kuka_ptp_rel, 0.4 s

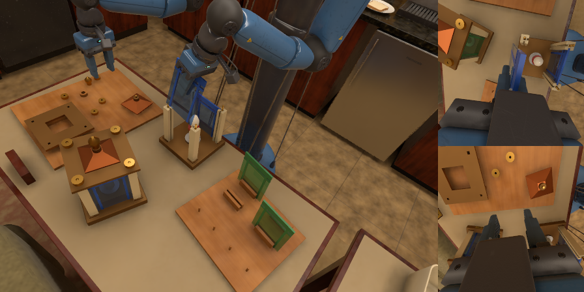R joints 10 12 94 0 -106 80, 498 -293 223, 0 0 -100, -100 1 0, 45. L joints -26 4 116 12 -103 -64, 436 -4 296, 17 -30 -94, -98 4 -19, 7. Torso joints 836. Base. Camera 847 386 765, -55 -33 -77, -64 75 13

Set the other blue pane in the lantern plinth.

R: PTP_REL {A1 -0.15, A2 -0.40, A3 0.83, A4 -0.06, A5 -0.28, A6 0.13}
L: PTP_REL {A1 -2.63, A2 3.15, A3 -8.69, A4 -0.30, A5 -2.96, A6 4.31}
L: GRIP(0.5)
